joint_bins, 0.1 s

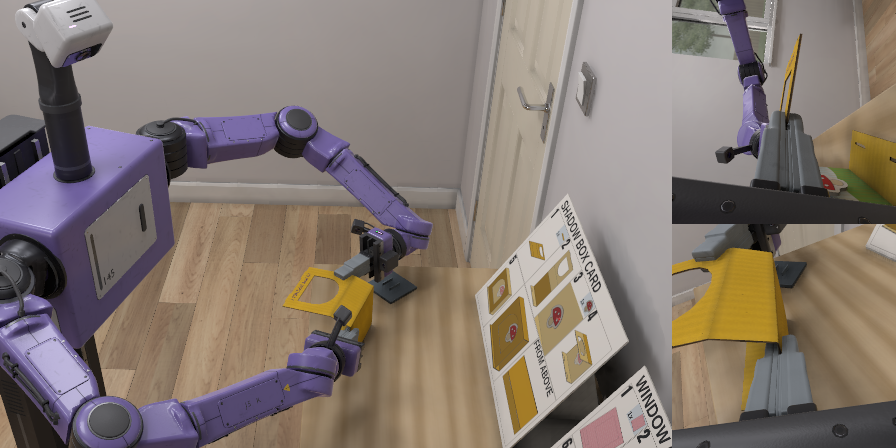R joints 70 30 93 87 125 37 -79, 528 92 872, 3 93 -37, 100 -4 0, 1. L joints 87 52 63 71 44 -119 8, 470 211 912, -43 -90 -3, 8 -1 -100, 2. Torso joints 681. Base. Camera 852 -956 1863, -27 78 -56, 94 33 2

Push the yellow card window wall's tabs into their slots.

128 128 128 128 128 128 128 1 129 130 129 131 119 135 112 0 128 128 128 128
